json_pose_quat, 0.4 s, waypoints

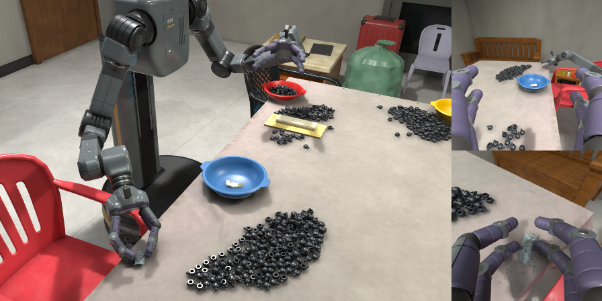R 485 -793 33, 63 -56 -54, -67 -75 0, 25, tips 22 -22 176, 22 22 176, -22 22 176, -22 -22 176. L 548 34 280, 16 -98 -7, -99 -16 -2, 151, tips 22 88 176, 22 -88 176, -22 -88 176, -22 88 176. Camera 1008 -1407 846, -35 76 -54, 90 43 2
{"right": {"position": [0.485, -0.793, 0.033], "rotation": [0.170, 0.821, -0.313, 0.447], "gripper": 0.025, "thumb": [0.022, -0.022, 0.176], "index": [0.022, 0.022, 0.176], "middle": [-0.022, 0.022, 0.176], "ring": [-0.022, -0.022, 0.176]}, "left": {"position": [0.548, 0.034, 0.280], "rotation": [0.437, 0.552, -0.479, 0.523], "gripper": 0.151, "thumb": [0.022, 0.088, 0.176], "index": [0.022, -0.088, 0.176], "middle": [-0.022, -0.088, 0.176], "ring": [-0.022, 0.088, 0.176]}}

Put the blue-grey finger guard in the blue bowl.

{"right": {"position": [0.484, -0.792, 0.029], "rotation": [0.170, 0.821, -0.313, 0.446], "gripper": 0.015, "thumb": [0.022, -0.016, 0.176], "index": [0.022, 0.017, 0.176], "middle": [-0.022, 0.018, 0.177], "ring": [-0.022, -0.018, 0.177]}, "left": {"position": [0.548, 0.033, 0.280]}}
